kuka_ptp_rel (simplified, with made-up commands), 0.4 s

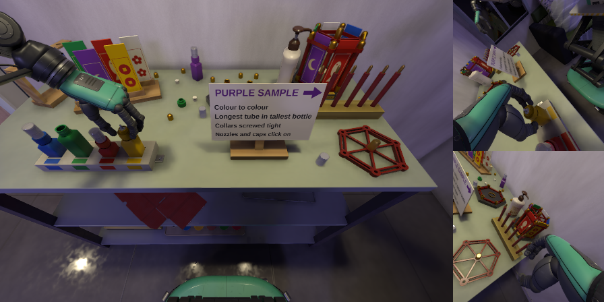R joints 79 65 -22 64 82 -98 -37, 539 -525 1050, -1 1 -100, 87 49 0, 38, tips 15 20 124, 23 73 125, 6 73 125, -10 40 66, -21 39 60. L joints 71 68 -51 103 112 -83 -58, 468 242 911, 0 1 -100, 0 100 1, 33, tips 15 -22 124, 24 -71 125, 6 -71 126, -10 -42 58, -22 -41 52. Torso joints 183. Base. Head 0 40. Camera 170 0 1220, 61 0 -79, 0 -100 0

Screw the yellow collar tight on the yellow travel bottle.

R: PTP_REL {A1 0.05, A2 -0.05, A3 -0.04, A4 -0.02, A5 -0.05, A6 0.00, A7 0.02}
R: GRIP(38.2)
L: PTP_REL {A1 -3.72, A2 12.62, A3 0.06, A4 18.32, A5 -21.49, A6 20.60, A7 51.05}
L: GRIP(35.7)
L: SET_ring({ring_x 0.0, ring_y 1.0, ring_z 3.7})
L: SET_little({little_x 1.0, little_y 1.0, little_z 3.2})
